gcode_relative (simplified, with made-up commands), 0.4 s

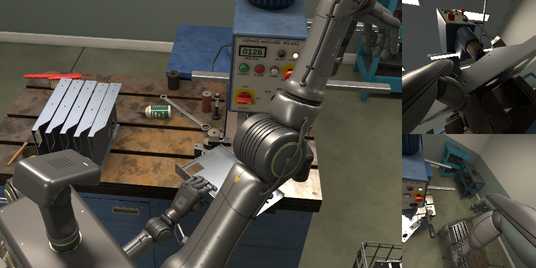R 686 -188 876, 0 0 -100, 100 0 0, 114, tips 18 -13 147, 25 124 148, 5 125 149, -15 125 145, -33 123 122. L 665 214 114, 95 6 -31, -31 -1 -95, 3, tips 19 -41 147, 25 -68 147, 5 -56 145, -15 -63 144, -33 -81 130. Camera -101 -630 1400, 48 57 -66, 77 -63 1

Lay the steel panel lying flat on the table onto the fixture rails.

T1 G91 G1 X-0.3 Y-0.3 Z-0.1
T2 G91 G1 X0.1 Y0.2 Z-4.6 A0.0 B4.6 C0.0 S5.4
T2 M100 (thumb) -4.0 34.7 13.9
T2 M100 (index) 0.2 -7.5 1.8
T2 M100 (middle) -0.1 -1.2 -0.4
T2 M100 (ring) -0.1 -3.6 1.1
T2 M100 (little) -0.1 -1.9 0.0
